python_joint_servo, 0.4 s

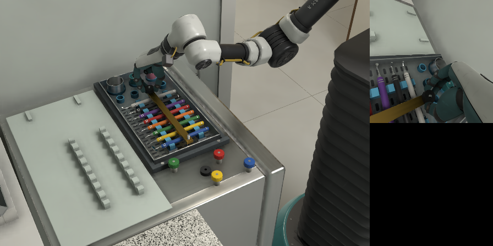R joints 23 23 93 -9 -91 52, 507 -458 48, 2 -3 -100, 53 -84 4, 15, tips 9 31 124, 24 61 125, 6 62 125, -10 42 57, -22 41 51. Torso joints 344. Base. Camera 1115 472 901, -46 -59 -67, -78 63 -1
arm.servo_j([0.406, 0.407, 1.628, -0.157, -1.587, 0.903])
arm.gripper.move(0.015)
arm.move_thumb(0.009, 0.031, 0.124)
arm.move_index(0.024, 0.061, 0.125)
arm.move_middle(0.006, 0.062, 0.125)
arm.move_ring(-0.010, 0.042, 0.057)
arm.move_little(-0.022, 0.041, 0.051)
torso.move(0.344)
base.move(0.000, 0.000, 0.000)

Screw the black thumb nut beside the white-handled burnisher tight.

arm.servo_j([0.409, 0.406, 1.623, -0.160, -1.590, 0.904])
arm.gripper.move(0.024)
arm.move_thumb(0.009, 0.027, 0.124)
arm.move_index(0.024, 0.066, 0.125)
arm.move_middle(0.006, 0.066, 0.125)
arm.move_ring(-0.010, 0.041, 0.057)
arm.move_little(-0.022, 0.040, 0.051)
